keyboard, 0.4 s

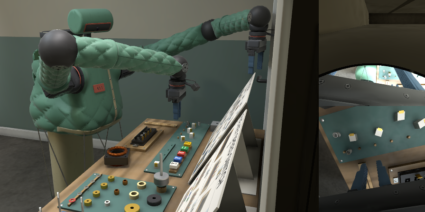R 68 430 1300, 0 100 0, -33 0 -95, 22. L 396 244 1341, 0 100 0, -53 0 -85, 110. Camera 491, 0 29 96, 100 1 0

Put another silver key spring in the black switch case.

R> d42 f13 w35 L> d1 f1 w1
